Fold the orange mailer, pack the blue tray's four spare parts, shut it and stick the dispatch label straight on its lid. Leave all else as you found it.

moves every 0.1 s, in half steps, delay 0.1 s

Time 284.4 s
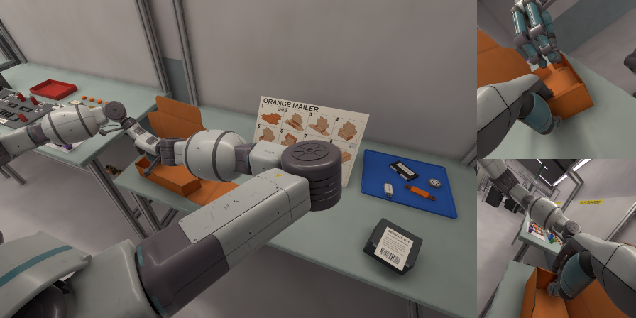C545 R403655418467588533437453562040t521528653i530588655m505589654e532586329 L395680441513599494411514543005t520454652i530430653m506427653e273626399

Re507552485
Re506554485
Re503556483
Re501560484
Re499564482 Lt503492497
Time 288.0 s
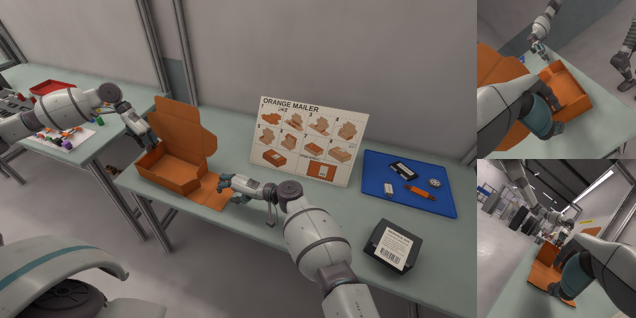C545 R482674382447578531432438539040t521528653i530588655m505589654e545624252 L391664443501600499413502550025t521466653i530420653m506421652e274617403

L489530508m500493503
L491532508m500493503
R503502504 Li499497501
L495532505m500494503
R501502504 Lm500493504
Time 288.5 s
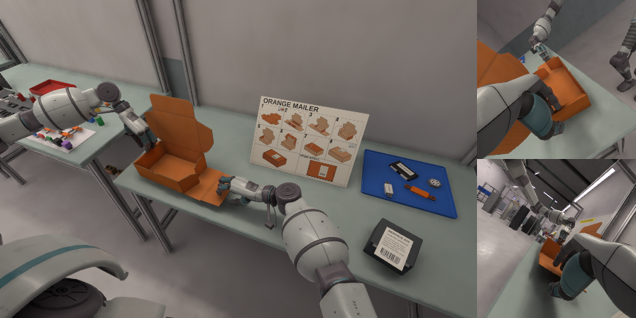C545 R482677382447579531432439539040t521528653i530588655m505589654e545624253 L389663444502600499413502550027t521466653i530418654m506419653e274617403

Li499498501
hold
Lm500493504
R501502506
R501504508 Lm500492504
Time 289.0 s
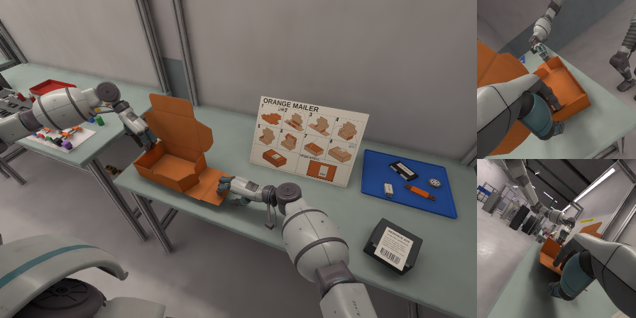C545 R482677382447579531432439539040t521528653i530588655m505589654e545624252 L389663444502600499413502550028t521466653i530418655m506419654e273617403

Li499498501
hold
Lm500492505
hold
Lm500492505
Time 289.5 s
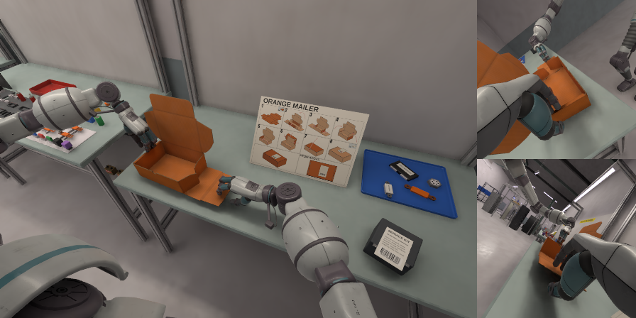C545 R482677383447579531432439539040t521528653i530588655m505589654e545624253 L389663444502600499413502550028t521466653i530418655m506419654e273617402

Lm500490505
hold
R493502509
R482500515 Lm500489505
R473500521
R472502523 Li500497500m499488506
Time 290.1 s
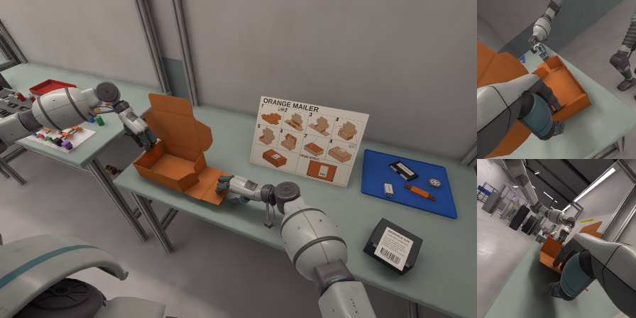C545 R480677384447579531431439539040t521528653i530588655m505589654e545625254 L389663444502600500413502550027t521466653i530418655m506419654e273617402

R477502520 L502532500
R488502512 L506532499
L508532497m499487506
L510532496i500501499m499485506
R495492509 L508532497i500502500m499484507
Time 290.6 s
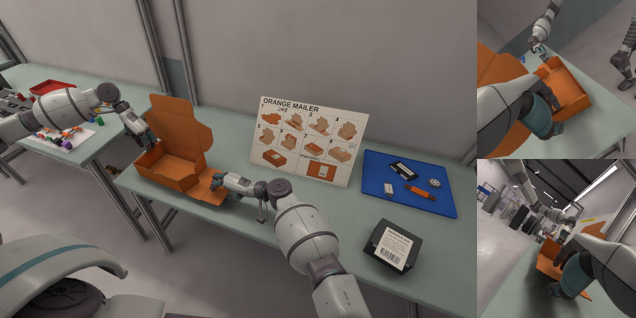C545 R476676387447579531431439539040t521528653i530588655m505589654e544627257 L390663444502600500413502550028t521466653i530415655m506421653e274617403

R483474517497500494500e507482517 Li500502500m499483507
R466444528494500491500e512468532 Lm499482507
R454412538492500487500e514458546
R437398547492500487500e511460565 Lm498481508
R421402558492500487500t500502499e507464586 Lm498479508
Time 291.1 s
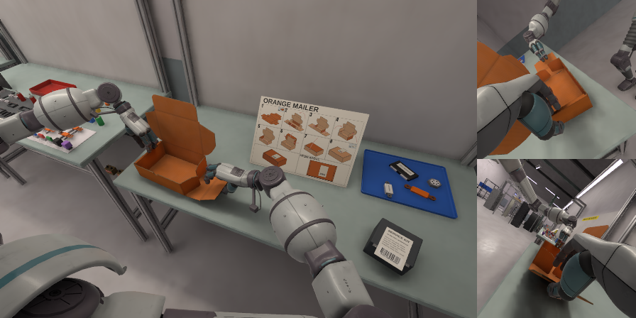C545 R470666391451583528428444541042t521526654i530588655m505589654e546622263 L391664443502600501413501550026t521466653i530417655m506422653e274617403

R404424567494500489500t500504499e499472604 Lm498476508
R391446573494500489500e489478624 Lm498473509
R383472575494500491500t500507499e478486632 Lm498470509
R381496577496500490500t501507499e468490633 Lm498468510
R407512563497500494500t500502500e469494605 Lm499472508
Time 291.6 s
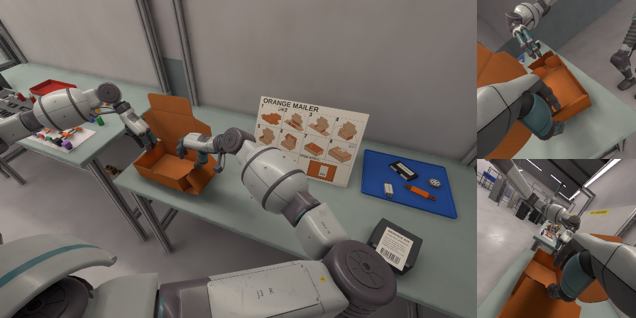C545 R445647407461589522423455544041t521527653i530588655m505589654e545615291 L390664443501600501413501550027t521466653i530418655m506421653e274617403

R451510535t500499501e483498552 Lm499476507
R510504500t500498501 L500534502
R560496471 Lm498478507
R588492457t500499500 Li500503499m498479507
R592488454500500500500e528486414 Li500504499m498480507
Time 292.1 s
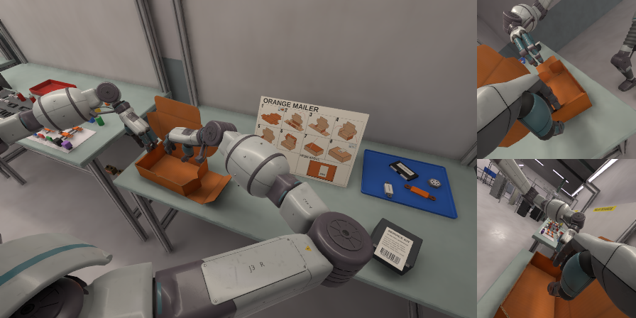C545 R437648412463591521421458545040t521528653i530588655m505589654e543614300 L390663444503600500413502550031t521466653i530416655m506415654e274617403

R582476459497504496500e526468425
R572450471495512493500e522450439 Lm498479507
R550448483493512493500 Lm498480507
R524472496495506495500 Li501504499
hold
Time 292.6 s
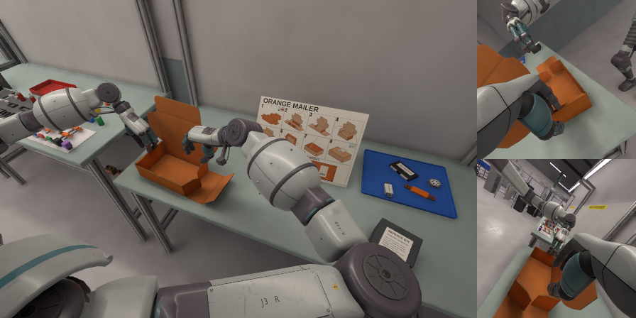C545 R457638402468592522423461551041t521528653i530588655m505589654e549605282 L390663443503600500413502550030t521467653i530417655m506416654e274617403

Lm499481507
Li500504499
R503504504
R504510501498500498500
R511546484492496489500 Lm498481507
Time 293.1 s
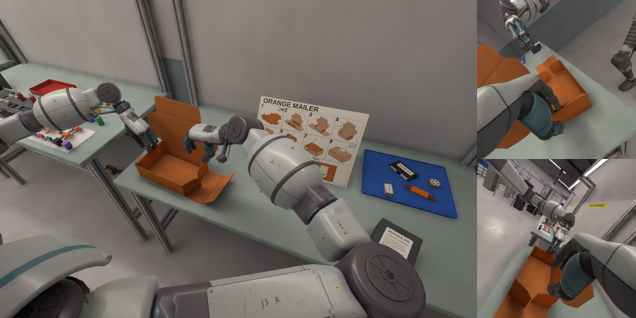C545 R458637402469593521423463551041t521528653i530588655m505589654e549605282 L391663443503600500413502550029t521467653i530417655m506417654e274617403

R521584466486492478500 Li499505499
R525606457483490474500e501502492 Lm498482507
R522610462484490476500e500504498
R508614478489492484500e495518507
R489612498494496491500e491532518
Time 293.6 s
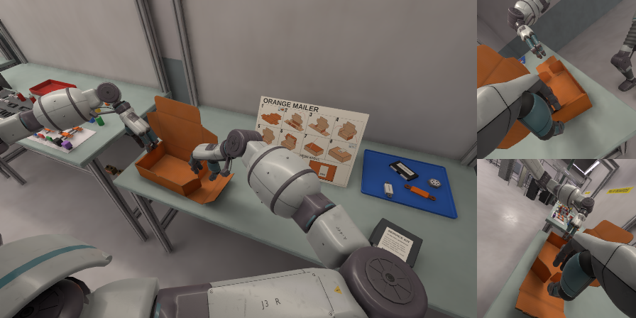C545 R463657392484598510415481549041t521528653i530588655m505589654e549606280 L391663443503600500413502550029t521467653i530418655m506417654e274617403

R460576527e486532547
R435532550e479524577 Lm499482507
R416506553500500498500e476516585
R409500540e476514575
R417502512e482510552
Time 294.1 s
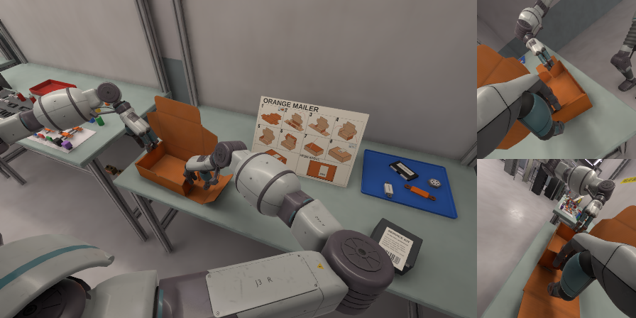C545 R451673398488599507413486548040t521528653i530588655m505588654e545612293 L391663443502600500413502550028t521467653i530418655m506418654e274617403

R434504493e489506530
R462504490
R486502498 Lm499481507
Ri500501500
Ri500502500
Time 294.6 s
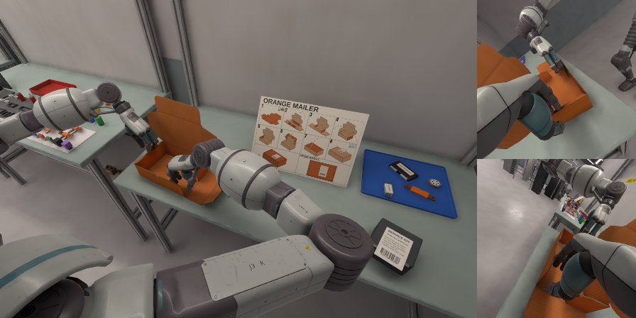C545 R437673398488599507414486548040t521528653i530587654m505588654e542614301 L391663443503600500413502550028t521467653i530418655m506418654e274617403

hold
R503502508
R520490531
R539472552501500504500 Li500503499
R558438543504500511500
R571416514509500519500e524482439
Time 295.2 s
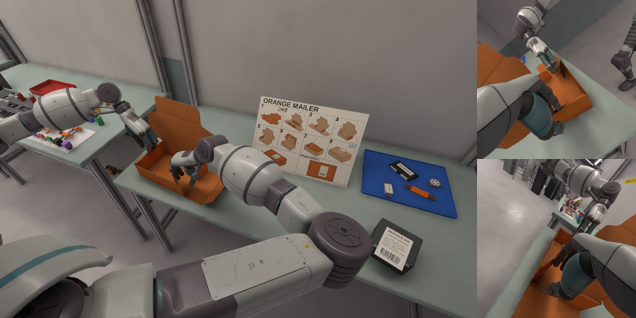C545 R441669403487599508414485548041t521528653i530589654m505588654e542613302 L391663443503600500413502550028t521467653i530418655m506418654e274617403

R588416481515500528500e531488397 L494534503
R600436458518500535500i500499500e528504369 L493534505
R609454447521500539500e520514359 L491534506m498482507
R611468447521500537500 L491534508
R601502450518500533500 L489534508
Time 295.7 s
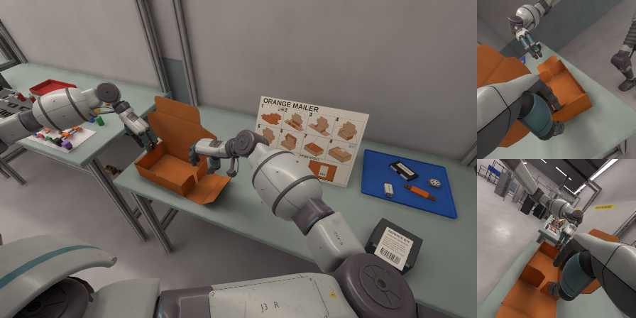C545 R463650398463591521421457544040t521528653i530588654m505588654e548612276 L390663444503600501413502550029t521467653i530417655m506417655e273617402

R586536459513500528500 L487534508
R551538477507500519500 Li501506498
R520520497 Lm499484506
hold
Li500506499
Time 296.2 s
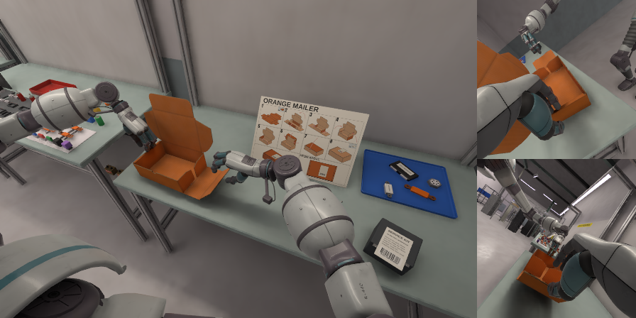C545 R479652389446578531432438538040t521528653i530588654m505588654e548617257 L388663445503600500413502550029t521467653i530417654m506417655e272617402

L498534502
hold
R502504502
R500506502
Li499504499
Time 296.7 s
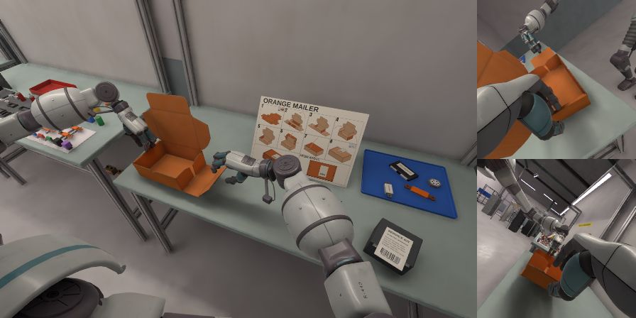C545 R479652389446579531431438538040t521528653i530588654m505588654e548617257 L388663445502600500413502550027t521467653i530419654m506419654e273617402

Lm498480506
Li499503499
Li500503500
R487510508e501496508 Lm499479506
R462524517
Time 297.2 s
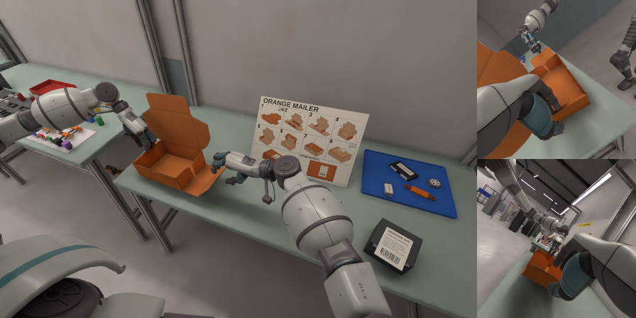C545 R479653389446579531431438538040t521528653i530588654m505588654e548617257 L388663445502600500413502550027t521467653i530419654m506419654e273617402

R449538523500502500500
R454550526 Li500504499
R464552524 Li500504499m499481506
R466552524
R462536527497500496500 L502534500
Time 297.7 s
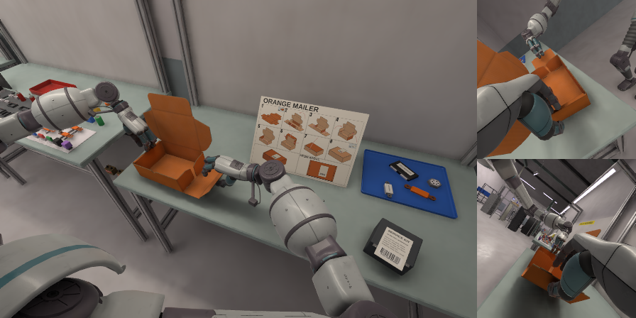C545 R469662393447579531432438539040t521528653i530588654m505588654e546623263 L388663445502600500413502550029t521467653i530417655m506417654e273617402

R453510532492500489500e502490546 L504534499
R445484536488500480500e507470562 L506534497
R443472536485500472500e504464572 L506534497
R441474536482500469500t500504499e500458585 L506534497
R440478539480500465500 L506534497m499482507
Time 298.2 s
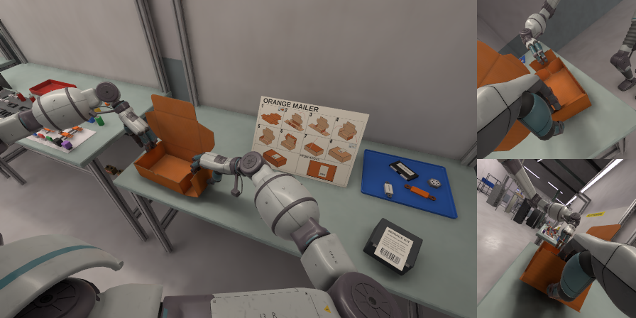C545 R457663400457587524425450543044t521524654i530588654m505588654e546621277 L389663444502600500413502550029t521466653i530417655m506417654e273617402

R438486541480500465500t501505499 L506534499
R436496541480500465500t501505500
R440504539482502467500 L498534502i500504498
R442512538484502468500
R456516530488500478500e469474582
